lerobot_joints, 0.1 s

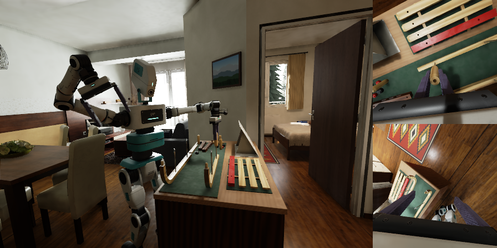R joints -5 114 33 81 -50 100 -128, 408 -435 446, 27 32 -91, -60 -68 -41, 128. L joints 99 56 -90 93 -85 97 -134, 485 325 204, 0 0 -100, 16 -99 0, 25. Torso joints 393. Base. Camera 1139 -813 504, -63 76 -14, 77 63 -5
{"right_j1.pos": -5.2, "right_j2.pos": 113.9, "right_j3.pos": 32.9, "right_j4.pos": 80.9, "right_j5.pos": -50.3, "right_j6.pos": 100.3, "right_j7.pos": -128.1, "right_grip.pos": 100, "left_j1.pos": 98.6, "left_j2.pos": 56.4, "left_j3.pos": -90.3, "left_j4.pos": 93.3, "left_j5.pos": -85.0, "left_j6.pos": 96.7, "left_j7.pos": -133.9, "left_grip.pos": 20, "t1.pos": 393.4, "forward.pos": 0.0, "left.pos": 0.0, "turn_left.pos": 0.0}

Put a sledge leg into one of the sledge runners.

{"right_j1.pos": -5.4, "right_j2.pos": 114.8, "right_j3.pos": 33.2, "right_j4.pos": 79.8, "right_j5.pos": -49.7, "right_j6.pos": 100.8, "right_j7.pos": -128.3, "right_grip.pos": 100, "left_j1.pos": 97.2, "left_j2.pos": 57.1, "left_j3.pos": -95.0, "left_j4.pos": 94.5, "left_j5.pos": -86.2, "left_j6.pos": 90.7, "left_j7.pos": -133.7, "left_grip.pos": 0, "t1.pos": 387.3, "forward.pos": 0.0, "left.pos": 0.0, "turn_left.pos": 0.0}
